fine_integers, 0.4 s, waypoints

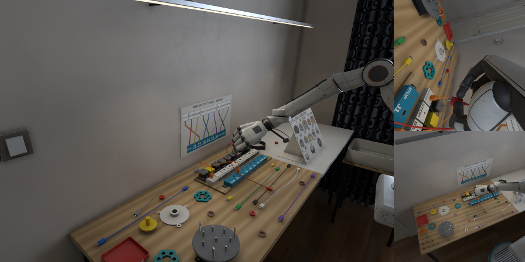R 791 152 191, 63 5 -77, 12 98 17, 2, tips 25 50 154, 27 81 157, 10 65 88, -14 61 79, -31 60 72. Base. Camera 292 1164 717, 56 -75 -35, -80 -60 1
79062,15231,19071,2180,24515,1535,157,2464,4973,15428,2695,8062,15713,951,6457,8840,-1414,6137,7941,-3130,5958,7195,0,0,0

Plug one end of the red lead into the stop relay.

82485,15712,16277,1157,22612,152,0,2750,6284,14821,2829,6764,15014,953,6459,8832,-1483,6102,7968,-3077,5955,7193,-12,-24,0
